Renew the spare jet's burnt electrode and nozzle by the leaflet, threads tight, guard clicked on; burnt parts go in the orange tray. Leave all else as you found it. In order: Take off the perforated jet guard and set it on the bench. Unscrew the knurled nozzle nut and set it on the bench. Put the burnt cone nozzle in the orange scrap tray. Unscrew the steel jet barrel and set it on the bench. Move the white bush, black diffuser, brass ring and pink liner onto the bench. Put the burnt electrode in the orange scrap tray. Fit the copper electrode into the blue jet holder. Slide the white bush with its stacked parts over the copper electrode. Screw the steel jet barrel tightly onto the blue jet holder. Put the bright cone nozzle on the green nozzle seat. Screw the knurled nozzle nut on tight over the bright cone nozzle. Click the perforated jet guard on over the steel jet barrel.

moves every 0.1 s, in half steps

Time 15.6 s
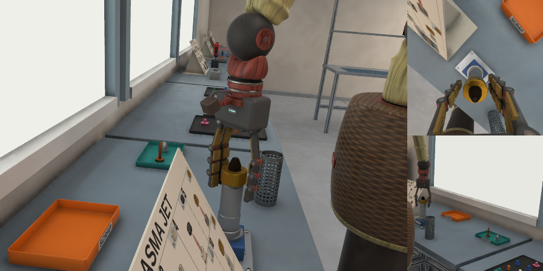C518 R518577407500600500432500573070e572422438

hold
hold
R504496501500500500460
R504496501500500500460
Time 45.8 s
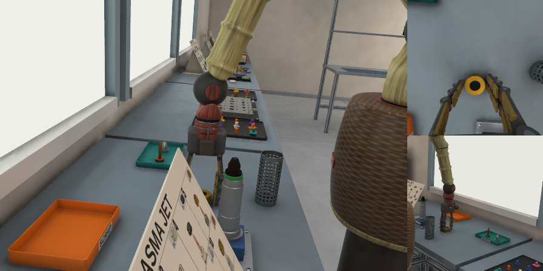C518 R506610457501600500600499503060e551446464

R502462501500502500500
R502440501500506500500
R502416497500512500500
R505394491500518500500
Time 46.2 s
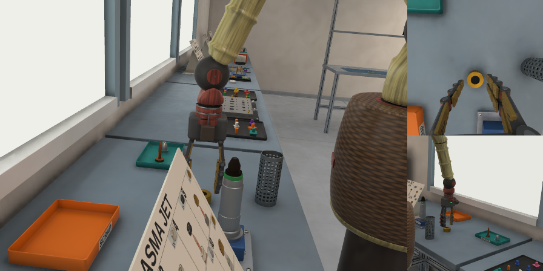C518 R506599457501600500600499498060e556437464

R507382478500526500500
R511378463501532498500
R516382447500538497500
R517388435500544497500
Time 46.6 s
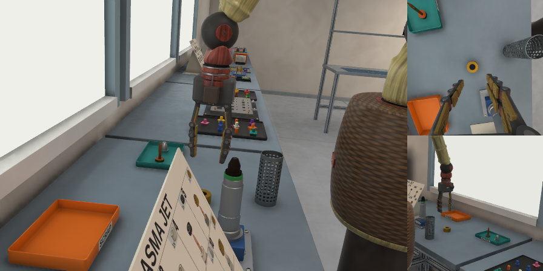C518 R507574449500600500597500476060e569421462

R523400422500546497500
R525410408498548499500
R528424398498548499500
R530436389500548497500
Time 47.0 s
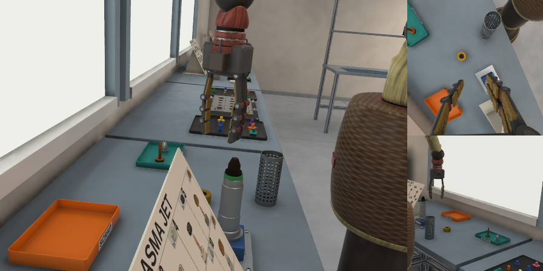C518 R512556431500600500583500444060e581411455

R530460389500546497500
R527484397498542499500
R523512422498538499500
R517538452498534499500
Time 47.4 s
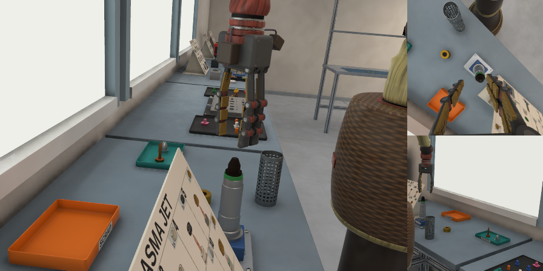C518 R517552410500600501562501422060e585410446

R509552479497526500500
R505554494497518500500
R503540500497512500500
R504526501
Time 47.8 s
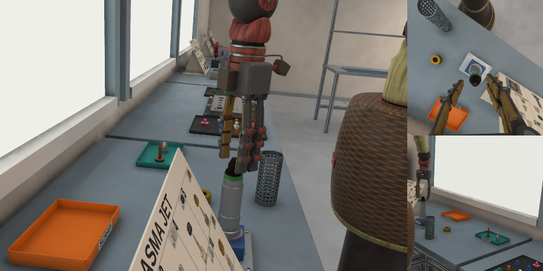C518 R518563407501600500550500413060e580416442

R503510500
R503502500
hold
R503498502
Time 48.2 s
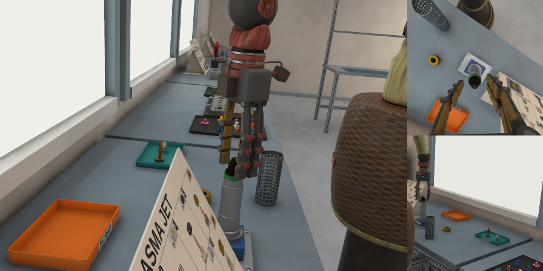C518 R518565407501600500549500413060e579417442

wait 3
R502496501500500500460
R502496501500500500460
R503496502500500500460
hold
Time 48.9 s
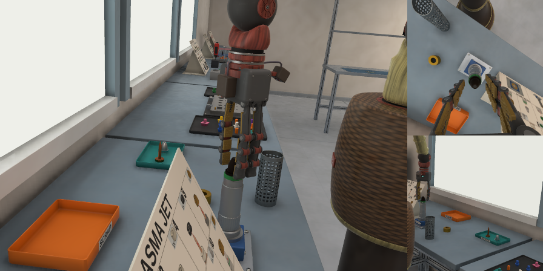C518 R518565407501600500549500413052e579417442

R503498502500500500460
R502498501500500500460
R502496501500500500461
hold
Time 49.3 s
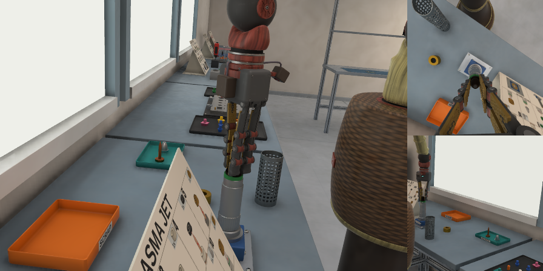C518 R518565407501600500549500413023e579417442

hold
hold
hold
hold
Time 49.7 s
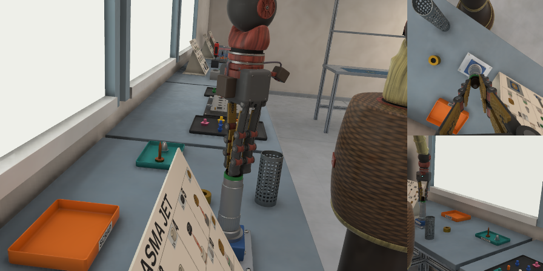C518 R518565407501600500549500413022e579417442

R504490501
R504480501
R502462501
R500440503
